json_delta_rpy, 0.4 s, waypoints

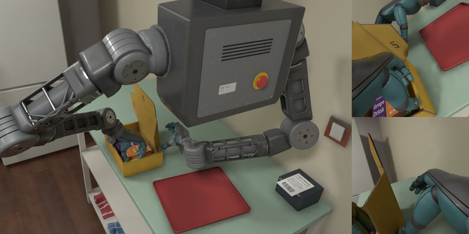R 271 17 146, 74 34 -58, 62 -69 37, 83, tips 10 -2 124, 21 96 125, 4 97 125, -13 97 122. L 273 149 92, 2 0 -100, 1 100 0, 37, tips 13 -19 124, 20 -73 125, 4 -69 124, -13 -75 122. Base. Camera -599 487 865, 73 -43 -53, -48 -87 5

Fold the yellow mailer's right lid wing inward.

{"right": {"position": {"x": 14.8, "y": 17.1, "z": 27.0}, "rotation": {"roll": 0.6, "pitch": -0.1, "yaw": 1.0}, "grip": 0.89, "thumb": {"thumb_x": 10.8, "thumb_y": -2.6, "thumb_z": 0.2}, "index": {"index_x": 0.0, "index_y": 0.2, "index_z": 0.0}, "middle": {"middle_x": 0.0, "middle_y": 0.2, "middle_z": 0.0}, "ring": {"ring_x": 0.0, "ring_y": 0.2, "ring_z": 0.0}}, "left": {"position": {"x": -6.9, "y": 1.7, "z": -18.8}, "rotation": {"roll": -0.4, "pitch": 0.7, "yaw": -0.2}, "grip": 0.24, "thumb": {"thumb_x": 1.9, "thumb_y": -5.4, "thumb_z": -0.1}, "index": {"index_x": 0.7, "index_y": 2.8, "index_z": -0.1}, "middle": {"middle_x": 0.1, "middle_y": -2.6, "middle_z": 1.0}, "ring": {"ring_x": 0.0, "ring_y": 0.2, "ring_z": 0.0}}, "base": {"forward": 0.1, "left": 0.0, "turn_left": 0.0}}
